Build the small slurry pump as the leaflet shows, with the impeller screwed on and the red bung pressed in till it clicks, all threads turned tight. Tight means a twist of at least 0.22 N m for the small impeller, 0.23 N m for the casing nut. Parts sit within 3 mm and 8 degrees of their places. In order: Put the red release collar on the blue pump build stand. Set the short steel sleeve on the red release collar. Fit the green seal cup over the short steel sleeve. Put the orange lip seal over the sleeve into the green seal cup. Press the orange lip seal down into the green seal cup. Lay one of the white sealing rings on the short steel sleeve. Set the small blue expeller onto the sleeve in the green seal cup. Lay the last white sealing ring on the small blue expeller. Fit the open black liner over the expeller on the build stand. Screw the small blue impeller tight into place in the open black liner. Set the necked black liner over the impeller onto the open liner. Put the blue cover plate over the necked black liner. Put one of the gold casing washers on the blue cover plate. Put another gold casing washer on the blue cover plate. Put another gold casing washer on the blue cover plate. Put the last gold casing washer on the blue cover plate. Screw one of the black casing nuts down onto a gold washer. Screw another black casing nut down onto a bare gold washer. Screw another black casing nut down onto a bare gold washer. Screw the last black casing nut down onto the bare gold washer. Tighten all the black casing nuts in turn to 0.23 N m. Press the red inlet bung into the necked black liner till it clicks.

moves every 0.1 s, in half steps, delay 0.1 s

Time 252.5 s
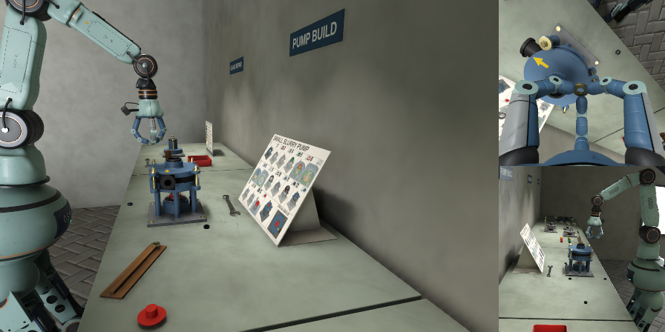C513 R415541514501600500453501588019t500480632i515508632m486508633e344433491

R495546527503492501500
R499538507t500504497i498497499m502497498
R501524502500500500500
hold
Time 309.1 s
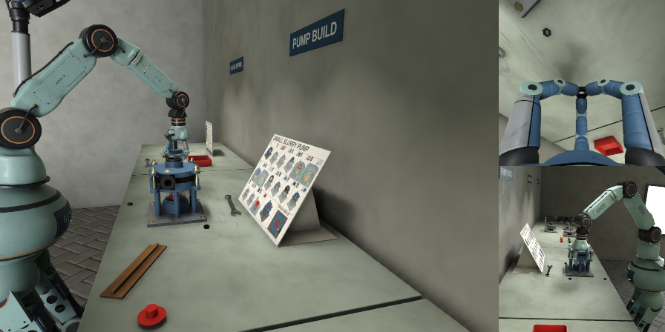C513 R428565569500600501424499564012t500486632i512507632m487507632e372453520

R544456409497444499500
R545456411497446499500
R545458411499446498500
R544458409499446498500i494496496
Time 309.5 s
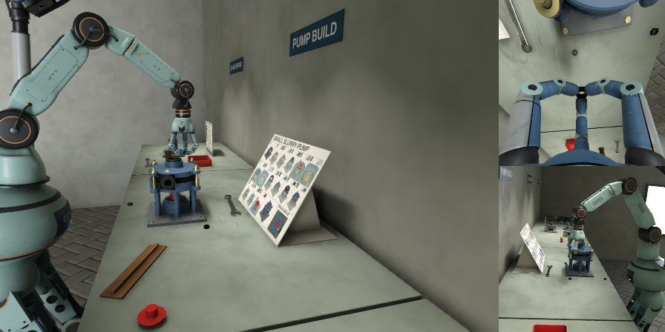C513 R437555549500600501404500528012t500486632i512507632m487507632e371449509

R540464415498448501500
R533474429498460501500
R526488446499474498500
R514502474499488498500
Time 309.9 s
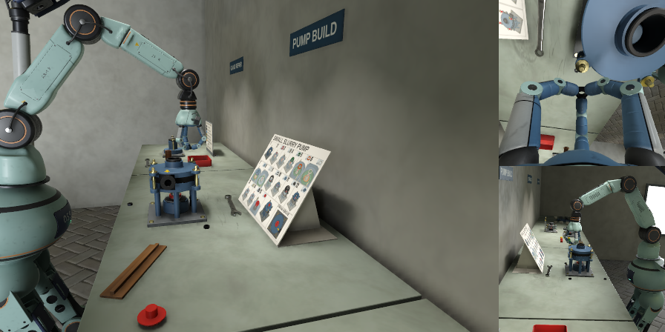C513 R445549531499600501400500495012t500486632i512506632m487507632e372447502

R506512493
R500512500
hold
hold
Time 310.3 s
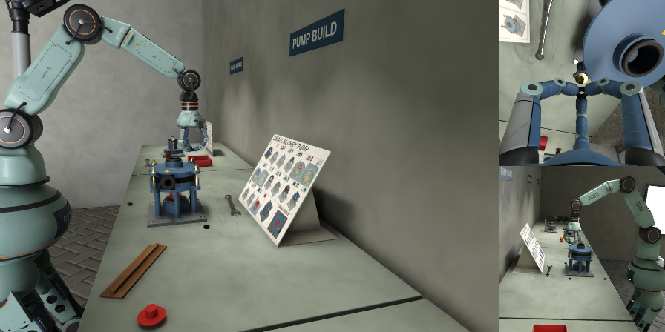C513 R446550529500600500400500491012t500486632i512506632m487507632e373448502

R500500500
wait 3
R500502500500498500500t500506496i491495493m509495494
R501506502500496500500i490494493m510495494
R503508501500494500500
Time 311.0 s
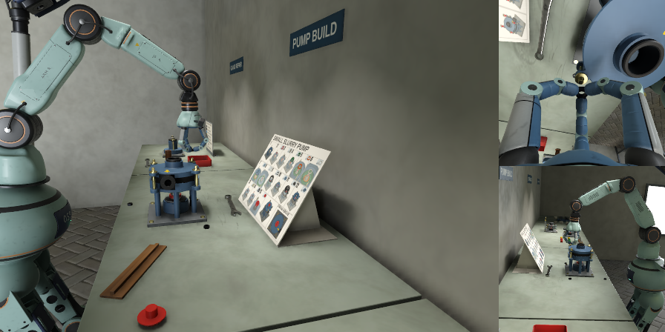C513 R446551529500600500400500490012t500486632i512506632m487507632e373448502

R503510501500492500500
R503510501
R500510500500498500500
R500508500
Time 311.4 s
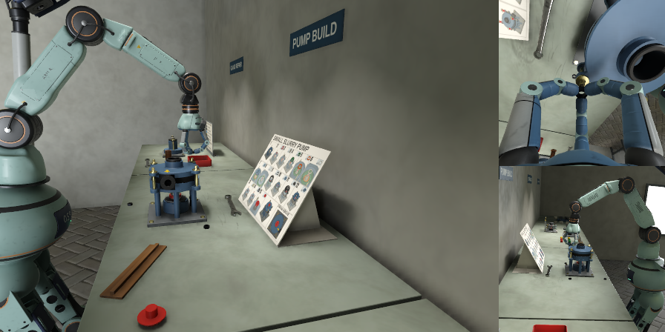C513 R447553529500600500401500486012t500486632i512506632m488507632e374449503

R500510500
R500510500
R500510500
R500508500
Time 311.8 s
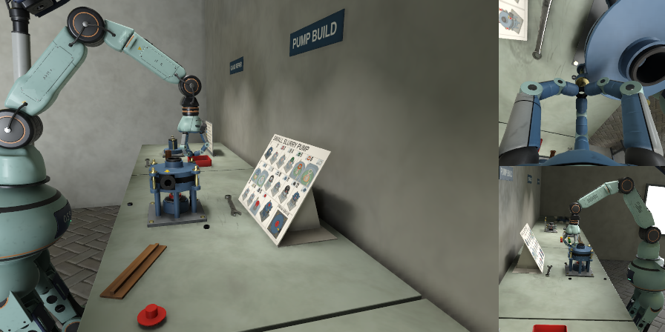C513 R447555529500600500401500486012t500486632i512506632m488507632e375449503

R500506500
R500504500
hold
R500502500
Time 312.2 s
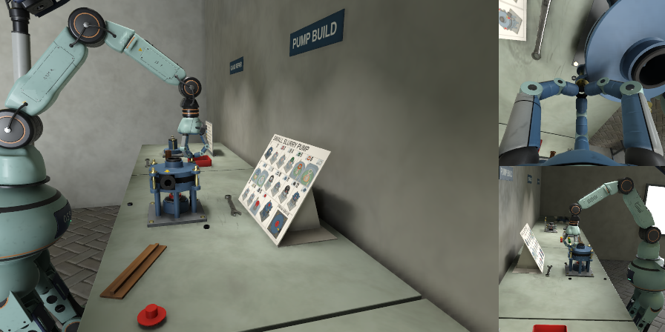C513 R447556529500600500401500486012t500486632i512506632m488507632e375450503

R500502500
R500504500
hold
R500502500
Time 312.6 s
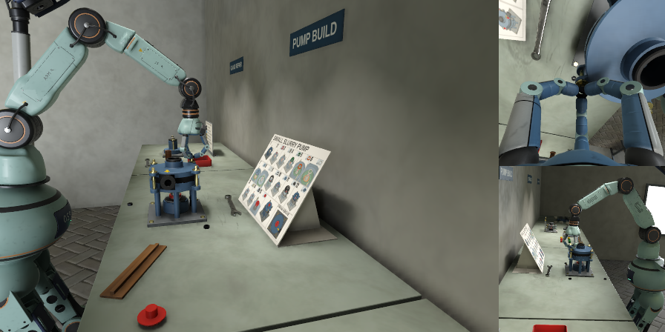C513 R447557529500600500401500486012t500486632i512506632m488507632e376450503

R500502500
R500504500
R500506500
R500506500
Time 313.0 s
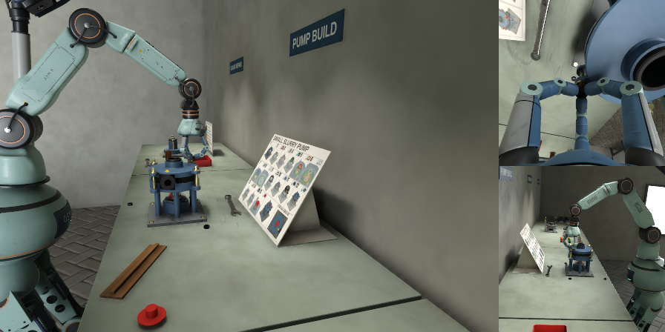C513 R447558529500600500401500486012t500486632i512506632m488507632e376450503

R500506500
R500506500
hold
hold
R500502500500546500500
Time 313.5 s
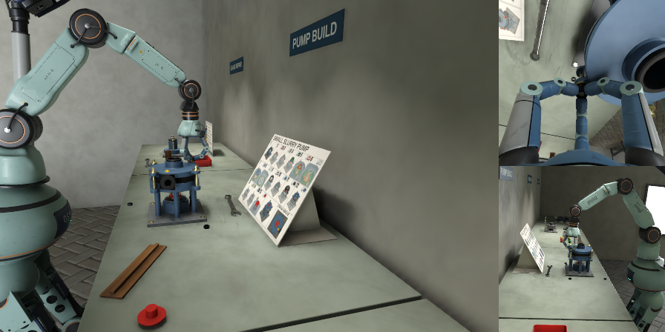C513 R446558529500600500401500486012t500486632i512506632m488507632e376450503

R500502500500592500500i491495494m509495494
R500502500501610502500
R500502500501612502500
R502502499500612500500
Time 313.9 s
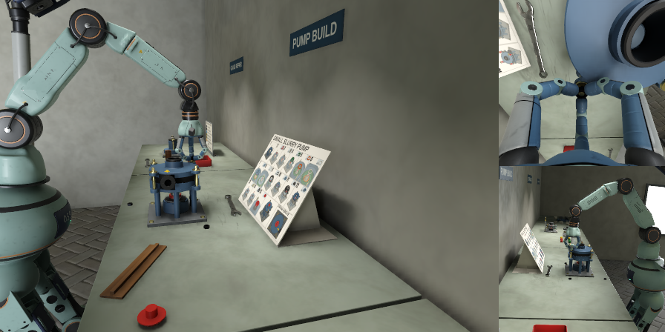C513 R446558529500600500413500549012t500486632i512506632m488507632e376450503

R502502499500612500500
R500502500501610502500t500505497i492496494m508495494
R500502500501610502500
R502502499501610502500
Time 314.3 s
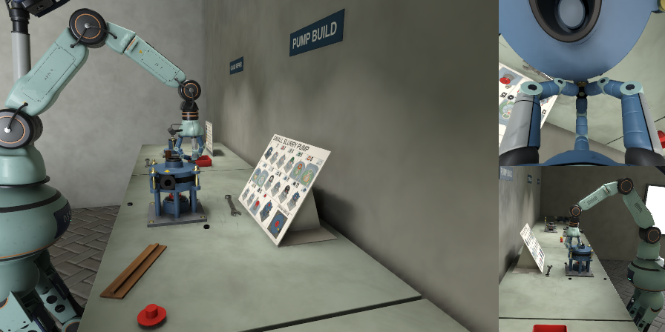C513 R446559529500600500479500598012t500486631i512506632m488507632e376450503

R500502500500608500500
R500502500500610500500
R500500500501610502500
R500500500501612502500
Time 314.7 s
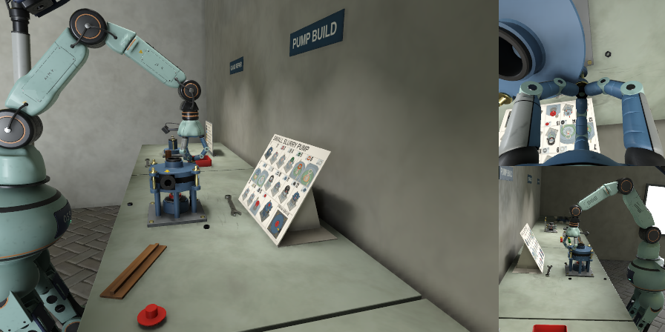C513 R446559529500600500557500582012t500486631i513506631m488507632e376450504

R500502500500612500500
R500500500500608500500
R500500500501610502500
R500500500501610502500
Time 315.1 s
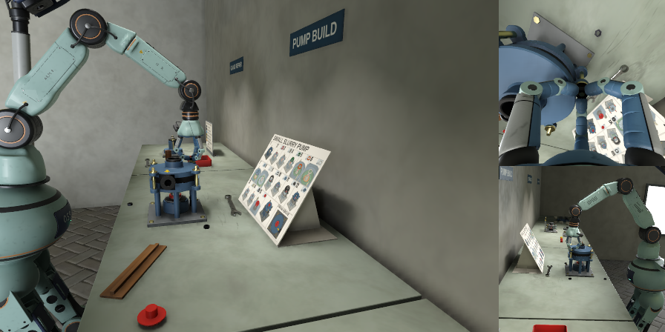C513 R446559529500600500599500513012t500486631i513506631m488507632e376450504

R500500500500612500500
R500500500500610500500
R500500500500610500500
R500500500500610500500
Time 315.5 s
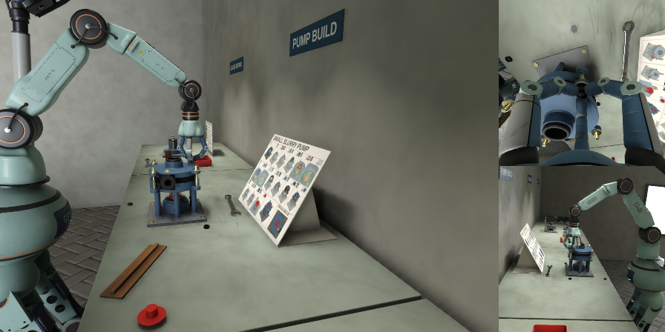C513 R446559529500600500576500435012t500486631i513506631m488507632e376451504

R500500500500612500500
R500500500502610499500
R500500500502610499500
R500500500500610500500
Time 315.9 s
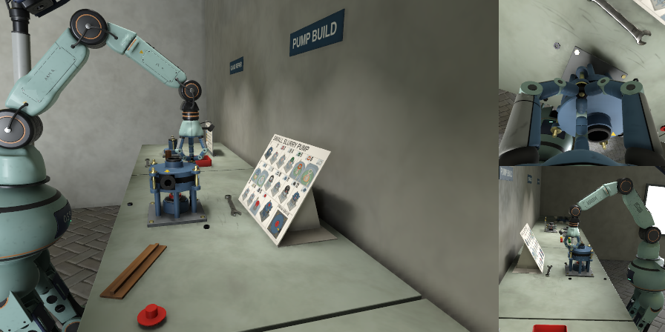C513 R446559529500600500503500400012t500486631i512506631m488507632e376450503

R500500500501612502500
R500500500501608502500
R500500500500602500500
R500500500500564500500i492496496
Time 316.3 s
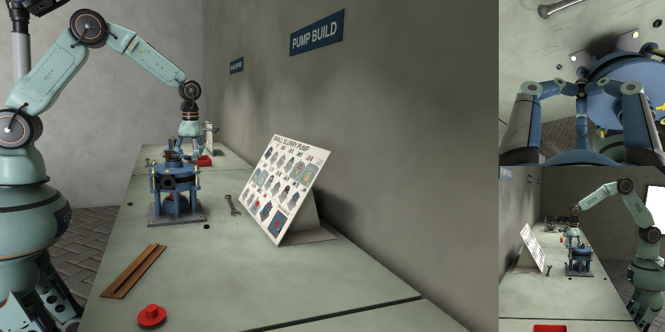C513 R446559529500600500429500430012t500486631i512506631m488507632e376450503

R500500500500524500500
hold
hold
R500500500500498500500t500504498i494497496m506496496
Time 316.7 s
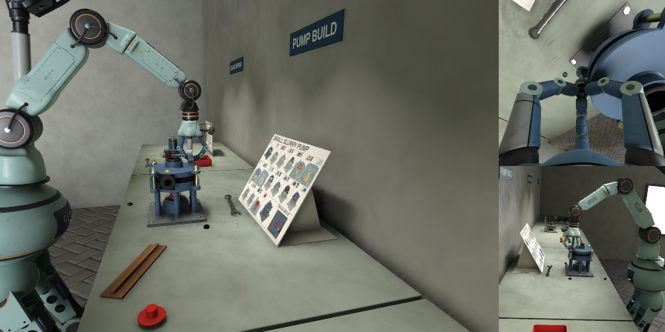C513 R446559529500600500416500445012t500486631i512506632m488507632e376450504

R500500500500494500500t500501499i498499499m502499499
R500500500500490500500t500499500i501500500m499501500
R500500500500482500500t500497500i503502500m497502500
R500500500500446500500t500496500i503502500m497502500
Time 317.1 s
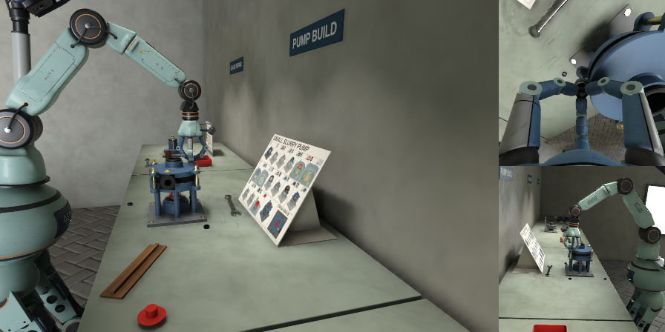C513 R446559529500600500420500441015t500485632i513507632m486507632e376450504

R500500500500406500500
R500500500500390500500t500499500i502501500
R500500500500388500500t500499500i501501500m499501500
R500500500499388498500
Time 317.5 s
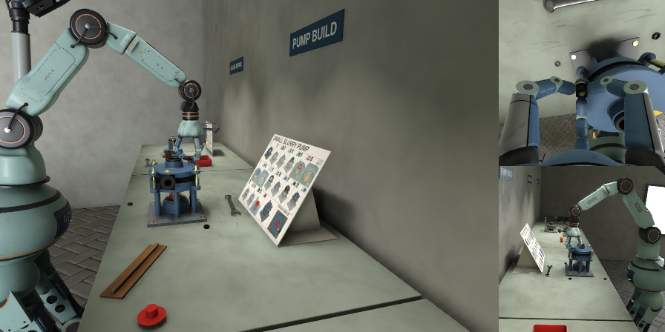C513 R446559529500600500475500403021t500481632i516509632m484509632e376450504

R502500499499386498500
R500498500500388500500t500499501
R500498500500386500500
R500500500500388500500m500500501
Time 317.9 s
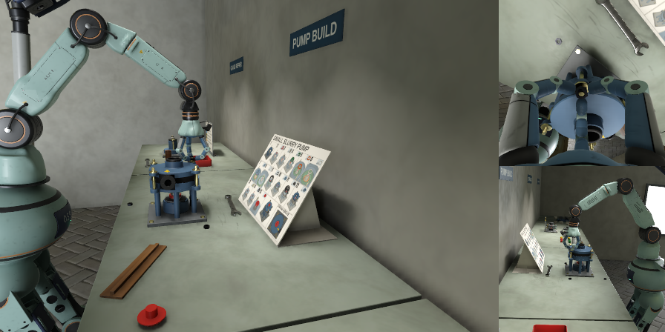C513 R446558529500600500558500418022t500480632i516509632m483509632e376450503

R500500500500388500500
R500500500500386500500
R500498500499386498500
R500498500499386498500
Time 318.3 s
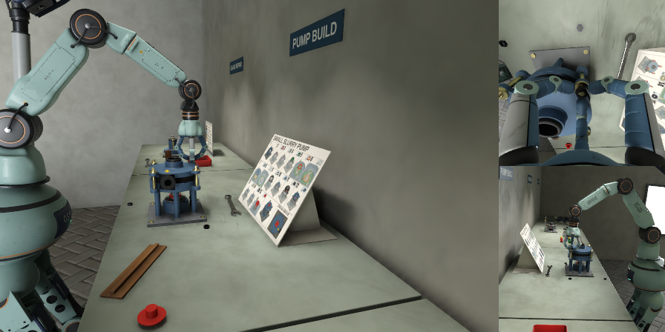C513 R446558529500600500600500490023t500480633i516509632m483509633e376450503

R500500500500386500500
R500500500500386500500
R500500500500386500500
R500498500500386500500
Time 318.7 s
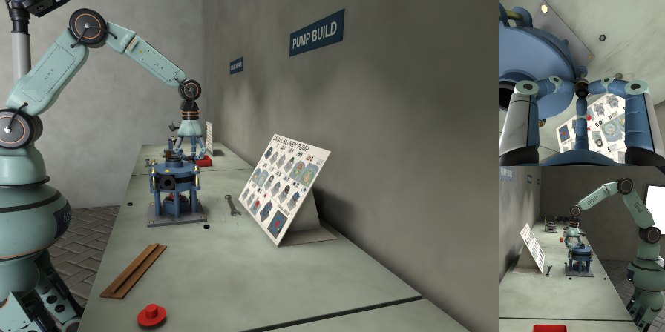C513 R446558529500600500572500569023t500480633i516509632m483509633e376450503

R500500500499386498500
R500500500499384498500
R500498500500388500500
R500498500500388500500
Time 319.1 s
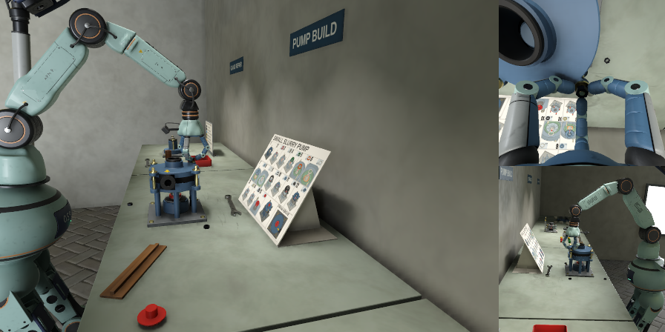C513 R446558529500600500494500600023t500480633i516509632m483509633e376450503

R500500500499388498500
R500500500499386498500
R501500502499394498500
R500500500500434500500
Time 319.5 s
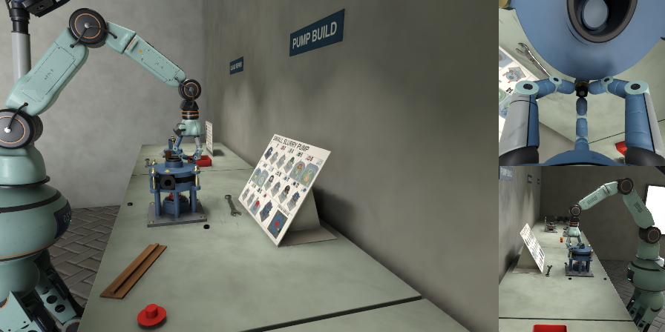C513 R446558529500600500421500562023t500480633i516509632m483509633e376450503

R500500500500476500500
hold
hold
R500500500500502500500t500505500i496498501m505497500
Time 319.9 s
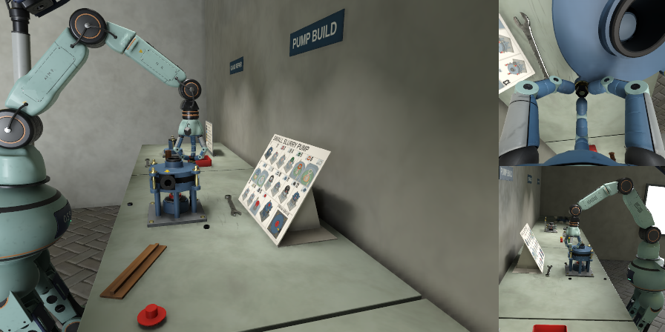C513 R447558529500600500411500545023t500480633i516509632m483509633e376450503

R500500500500506500500
R500500500500510500500t500505500i496498500
R500500500500518500500t500504500i495497500m504498500
R500500500500554500500t500499500i499500499m501499499
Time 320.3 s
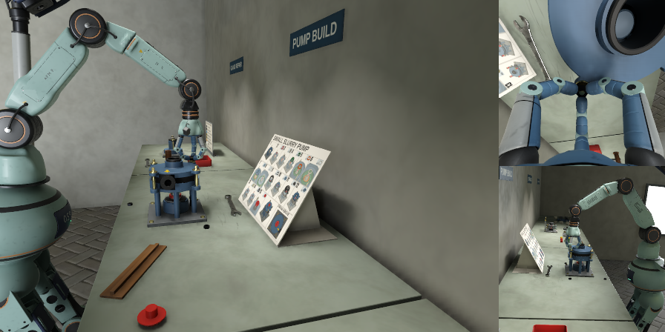C513 R447558529500600500415500552014t500485633i513507633m487507634e376450503

R500500500501594502500t500502498i495498497m505497496
R500502500501610502500t500505496i491496493m509494493
R502500499500614500500t500508494i488494491m512493491
R500500500500614500500t500507495i489494492m511493492
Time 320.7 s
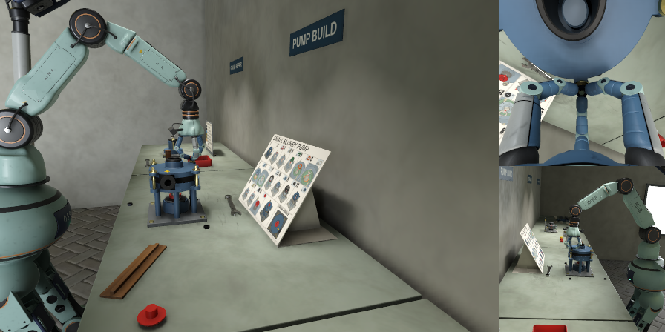C513 R447558529500600500474500597012t500486632i512507632m488507633e376450503

R500500500501614502500
R500500500501614502500t500506496m511495492
R500500500500616500500
R500500500500614500500
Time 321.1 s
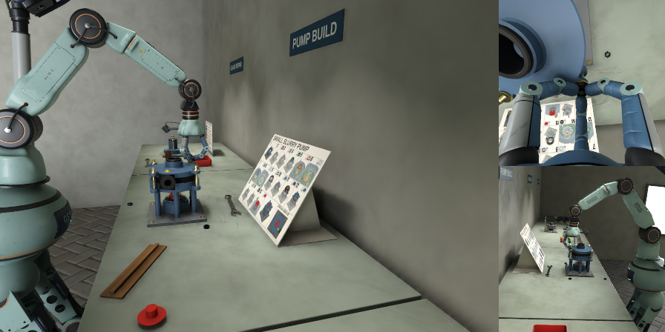C513 R447558529500600500557500582012t500486632i512507632m488506632e376450503

R500500500501614502500
R500500500501614502500
R500500500500616500500
R500500500500612500500
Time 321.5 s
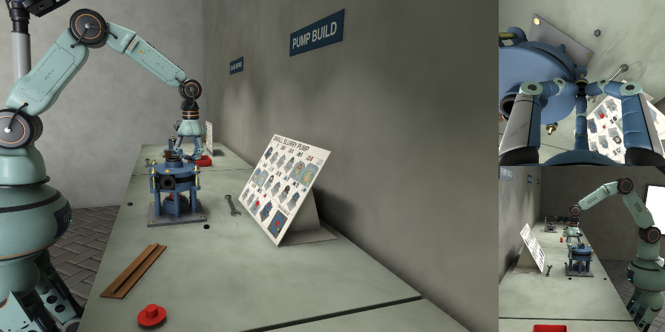C513 R447558529500600500600500509012t500486632i512507632m488506632e376450504

R500500500500612500500
R500500500500614500500
R500500500502614499500
R500500500502614499500
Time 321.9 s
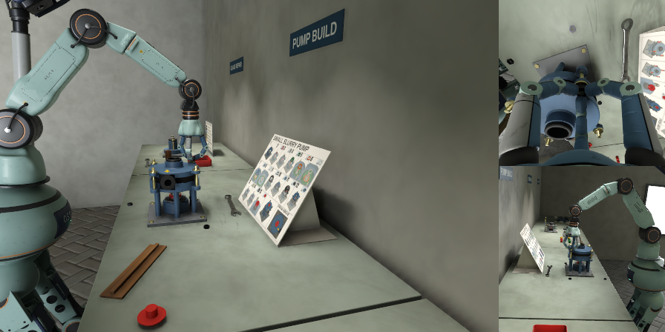C513 R447558529500600500573500431012t500486632i512507632m488506632e376450503

R500500500501614502500
R500500500501614502500
R500500500500612500500i491493493
R500500500500614500500
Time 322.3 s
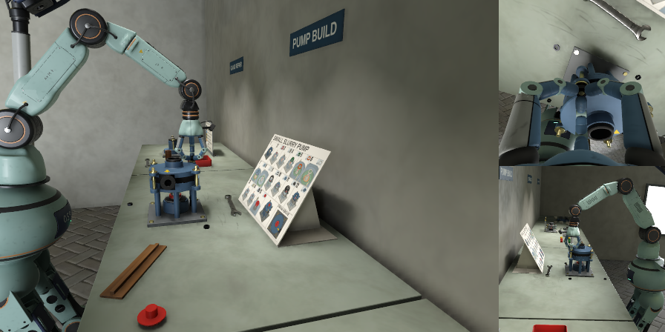C513 R446558529500600500495500400012t500486632i512507632m488506632e376450503

R501500502500614500500
R501500502500614500500
R501500502501606502500
R502500499501566502500
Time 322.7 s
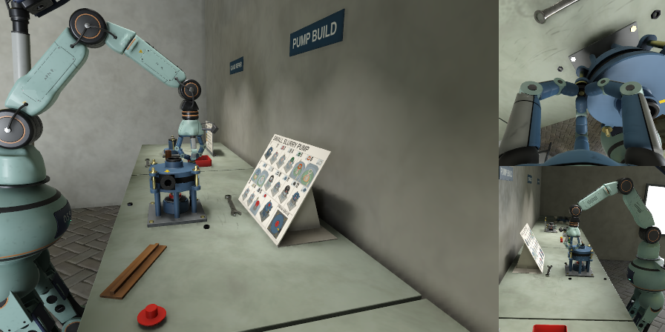C513 R446558529500600500429500430012t500486632i512507632m488506632e376450503

R502500499500524500500
hold
hold
R503500501500498500500t500505497i493494495m509497494
R502500499500494500500t500502499i498498498m503499498
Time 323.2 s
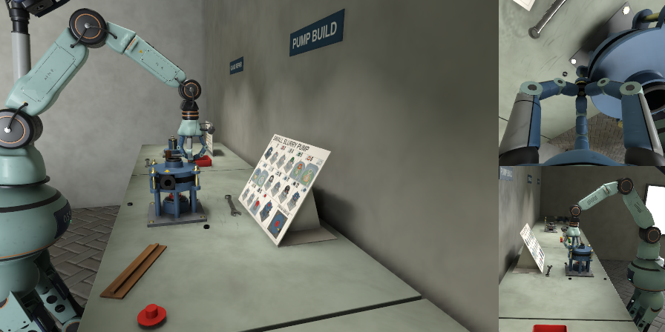C513 R446558529500600500416500445012t500486632i512507632m488506632e376450503

R502500499500490500500t500499500i501500500m499500500
R500500500500480500500t500496500i503502500m497502500
R500502500500444500500t500495500i504502500m496502500
R500502500500406500500
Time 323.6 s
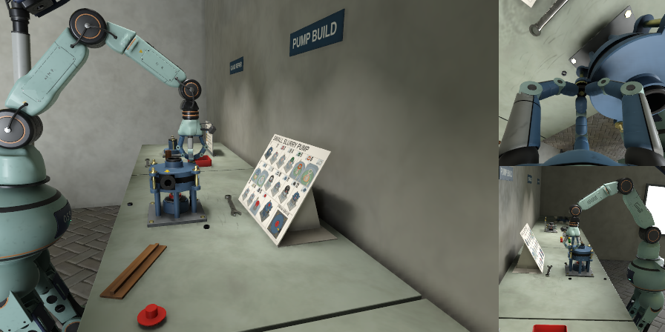C513 R446558529500600500425500434016t500484632i513508632m486507633e376450503

R500500500499390498500i503502500m497502500
R500498500499388498500i502501500
R500500500500386500500t500500501m499501500
R500500500500386500500m500501500
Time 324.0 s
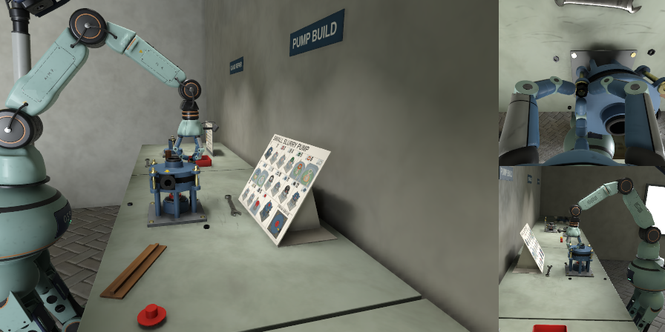C513 R446558529500600500497500400023t500481632i516510632m483509633e376450503

R500500500500388500500t500500501
R500500500500386500500
R500500500499386498500
R500500500499386498500
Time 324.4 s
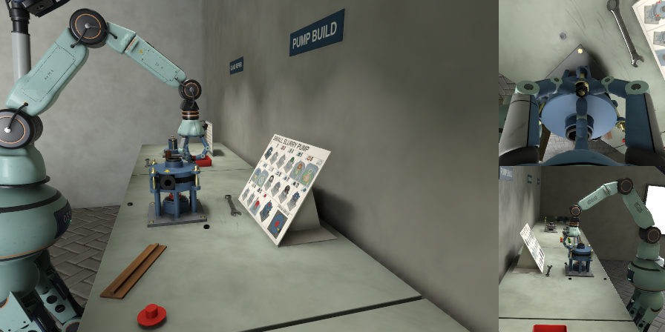C513 R446558529500600500574500433023t500481633i517510632m483510633e376450503

R500500500500388500500
R500500500500386500500
R500500500500386500500
R500500500500386500500
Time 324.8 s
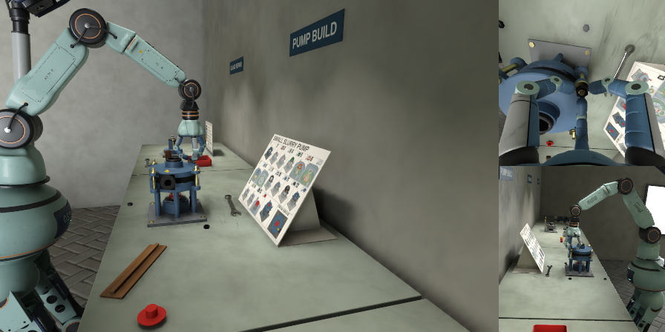C513 R446558529500600500599500512023t500481633i517510632m483510633e376450503

R500500500499386498500
R500500500499386498500
R500500500500386500500
R500500500500388500500
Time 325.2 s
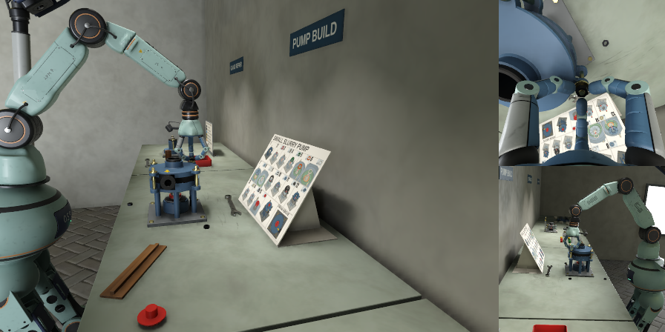C513 R446558529500600500555500583023t500481633i517510632m483510633e376450503

R500500500499388498500
R500500500499386498500
R500500500500386500500
R500500500500386500500
